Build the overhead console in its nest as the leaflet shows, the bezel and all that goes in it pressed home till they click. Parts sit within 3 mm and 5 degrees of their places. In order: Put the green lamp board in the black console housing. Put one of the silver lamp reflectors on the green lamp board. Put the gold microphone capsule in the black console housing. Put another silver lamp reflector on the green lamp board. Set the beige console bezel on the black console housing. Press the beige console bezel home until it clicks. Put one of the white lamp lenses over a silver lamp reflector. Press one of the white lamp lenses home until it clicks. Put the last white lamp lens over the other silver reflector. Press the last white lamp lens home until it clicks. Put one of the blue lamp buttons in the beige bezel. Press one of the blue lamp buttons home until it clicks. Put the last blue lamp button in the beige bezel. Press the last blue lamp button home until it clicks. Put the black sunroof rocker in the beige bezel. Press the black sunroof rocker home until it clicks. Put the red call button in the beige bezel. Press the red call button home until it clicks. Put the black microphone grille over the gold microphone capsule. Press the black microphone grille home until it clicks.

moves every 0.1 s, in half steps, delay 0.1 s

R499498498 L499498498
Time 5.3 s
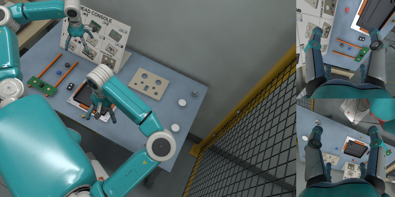C559 R480709358500600500435501576126t500427623i572500623m500572623r428500623e531674311 L439727459501600500564500424126t500573623i573500623m500427623r427500623e368686443

B500500505
B498500516
B497500533
R493496498 L492494496 B496501548
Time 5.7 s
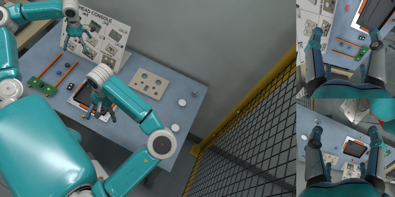C559 R478709360500600499432500573126t500427623i572500623m500572623r428500623e531674315 L432727458500600500568500426126t500573623i573500623m500427623r427500623e362686440

L494496499 B495502558
L498498501 B494504566
R500498500 B494505571
B494507570
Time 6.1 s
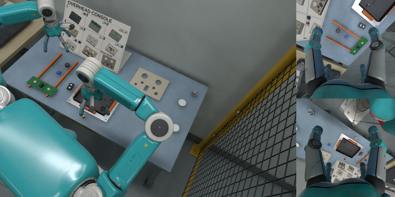C559 R468709366500600499420501560126t500427623i572500623m500572623r428500623e528674331 L405727454500600500580500440126t500573623i573500623m500427623r427500623e340686424

L499498498 B495510565
B495512557
B496513543
B497515527
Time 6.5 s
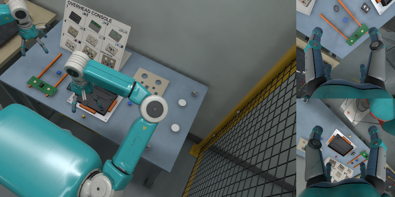C559 R458709370501600500411501546126t500427623i572500623m500572623r428500623e524674345 L383727448501600500588500453126t500573623i573500623m500427623r427500623e323686407

L503498500
R502498499 L506498501
hold
L498496497
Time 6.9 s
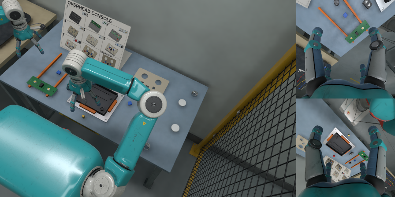C559 R458709370500600500411501545126t500427623i572500623m500572623r428500623e524674347 L381727447500600500589500455126t500573623i573500623m500427623r427500623e322686405

hold
hold
hold
hold
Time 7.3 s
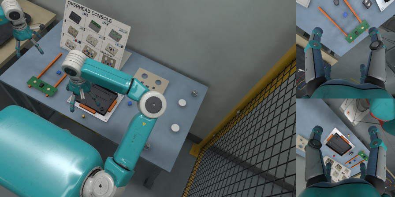C559 R458709370500600500411501545126t500427623i572500623m500572623r428500623e523674347 L381727447500600500589500455126t500573623i573500623m500427623r427500623e322686405

R511518491t500507500i494500500m500494500r506500500e517494486 L499504493t500493500i493500500m500507500r507500500 B500500500
R528542483t500512500i488500500m500488500r512500500e537500478 L500514490t500488500i488500500m500512500r512500500
R540562476t500511500i489500500m500489500r511500500e552522482 L500522487t500489500i489500500m500511500r511500500
R547576473t500509499i490500499m500490499r510500499 L502526486t500491500i489500500m500511500r511500500
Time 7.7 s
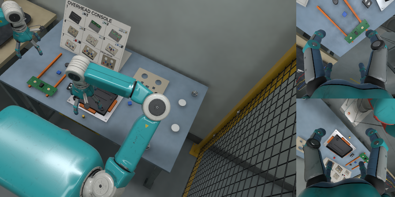C559 R463718367500600500410501545110t500438624i562500624m500562624r438500624e530676344 L381730445500600500589500455110t500562623i562500624m500438624r438500624e321686404

R550582470t500506500i490500500m500490500r510500500 L502528483t500494500i489500500m500511500r511500500
R550578470t500505500i489500500m500489500r511500500 L503528485t500495500i489500500m500511500r511500500
R544570472t500505500i488500500m500488500r512500500 L503528485t500495500i489500500m500511500r511500500
R538562477t500506500i489500500m500489500r511500500 L500526484t500494500i489500500m500511500r511500500
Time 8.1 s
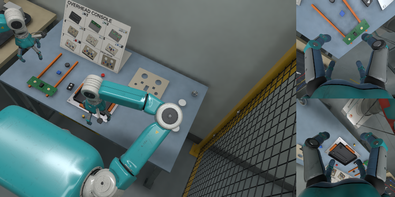C559 R473735361500600500410500544091t500445623i550500623m500550623r450500623e542686339 L382737442500600500589500455091t500555624i550500623m500450623r450500623e319688404

R529548482t500507500i489500500m500489500r511500500 L499528483t500493500i489500500m500511500r511500500
R522532485t500508500i488500500m500488500r512500500 L500528484t500492500i489500500m500511500r511500500
R511516491t500509500i495500500m500495500r505500500 L500528484t500491500i488500500m500512500r512500500
R503504498t500509500i495500500m500495500r505500500 L500528484t500491500i488500500m500512500r512500500
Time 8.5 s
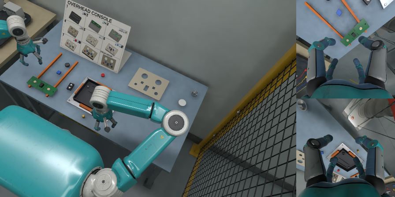C559 R478743358500600500410500544069t500455623i538500623m500538623r462500623e547691336 L382744439500600500589500455068t500545624i537500624m500463624r463500624e318689403

Rt500511500i497500500m500497500r503500500 L500528484t500489500i494500500m500506500r506500500
Rt500508498i484500496m500484496r516500496 L502528483t500488500i494500500m500506500r506500500
Rt500503500i498500500m500498500r502500500 L502528483t500488500
Rt500508499i491500498m500491498r509500498 L500528484t500491497i485500495m500515495r515500495
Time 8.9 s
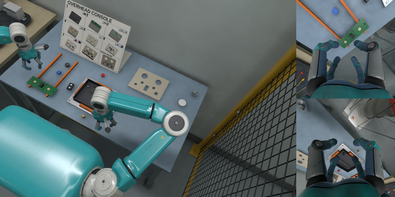C559 R479744358500600500410500544050t500465622i529500622m500529622r471500622e548692336 L382751436500600500589500455046t500531624i529500624m500471624r471500624e317691403

Rt500501501i506500501m500506501r494500501 L500528484t500496500i498500500m500502500r502500500
L502528486t500498500i501500500m500499500r499500500
L502528486
L500528487
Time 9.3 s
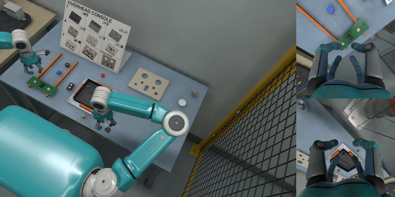C559 R478744358500600499410500544053t500467623i533500623m500533623r467500623e547691336 L382758433500600500589500455038t500527623i525500623m500475623r475500623e317693403

L500530487
L500530487
L501528489
L501530489
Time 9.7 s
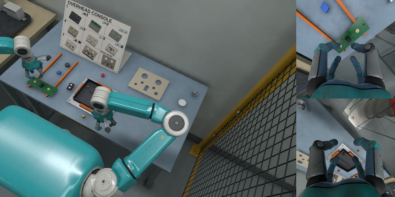C559 R478744358500600500410500544055t500466623i534500623m500534623r466500623e547691336 L383765430500600500589500455039t500526623i526500623m500474623r474500623e317695404

L501530489
L498530491
L499526496
L499524496
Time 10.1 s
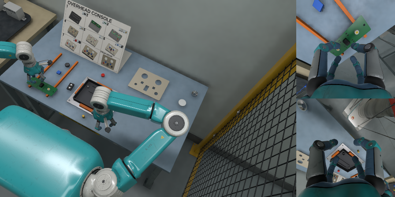C559 R478744358500600500410500544055t500466623i534500623m500534623r466500623e547691336 L383772429500600500589500455039t500526623i526500623m500474623r474500623e317697405

L500518497e507502505
L500512497
hold
hold
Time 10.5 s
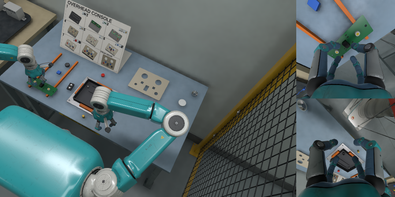C559 R478744358500600499410500544055t500466623i534500623m500534623r466500623e547692336 L383775428500600500589500455039t500526623i526500623m500474623r474500623e318698405

hold
hold
hold
R500496497 L499496498
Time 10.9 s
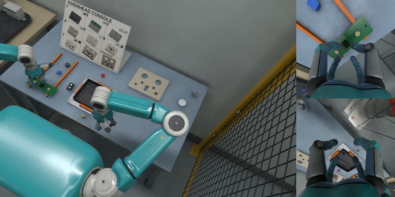C559 R478744358500600500410500544055t500466623i534500623m500534623r466500623e547692336 L383775428501600500589500455039t500526623i526500623m500474623r474500623e318698405

hold
R499496498 L498496497
hold
hold
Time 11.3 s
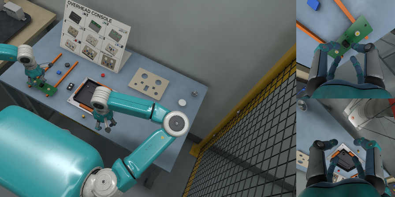C559 R479743358500600500410500544055t500466623i534500623m500534623r466500623e547691336 L383775428501600500589500455039t500526623i526500623m500474623r474500623e317698405

L502518499500500503500t500496500i496500500m500504500r504500500
L503538500t500495500
L503542500t500499500i499500500m500501500r501500500
L500534500t500496499i494500498m500506498r506500498
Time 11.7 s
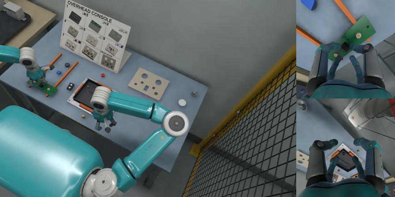C559 R479743358500600499410500545055t500466623i534500623m500534623r466500623e547691336 L383781429499600500589501455033t500523623i524500623m500476623r476500623e319701407

L499522498t500499500i498500500m500502500r502500500
L499512498t500495498i494500498m500506498r506500498
Lt500491496i488500495m500512495r512500495
Lt500501501i501500501m500499501r499500501
